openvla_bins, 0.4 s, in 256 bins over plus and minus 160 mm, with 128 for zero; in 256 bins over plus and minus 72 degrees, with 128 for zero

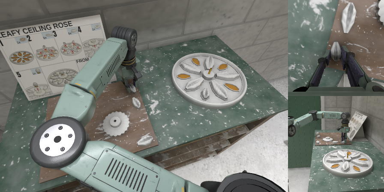R -60 -48 683, 2 60 80, -83 46 -32, 29. Base. Camera 553, -2 -59 -80

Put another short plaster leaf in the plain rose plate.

128 125 124 128 128 128 2 128 128 128
